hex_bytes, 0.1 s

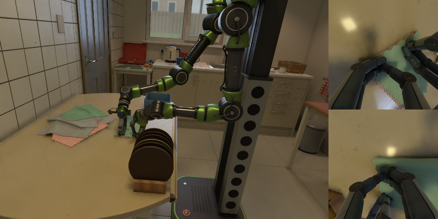R -206 549 1008, 0 94 -34, 3 34 94, 0, tips 0 0 142, 12 1 145, -12 2 145. L -130 550 1007, -29 94 19, -77 -35 53, 0, tips 0 -1 142, 12 -1 144, -12 -2 144. Base. Camera 1342, 2 36 93, 100 -6 0

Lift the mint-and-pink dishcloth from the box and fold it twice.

800800800800800800FFF8008008008008008008008008007E87D97F2800800800FEF800800800800800800800800800800800800
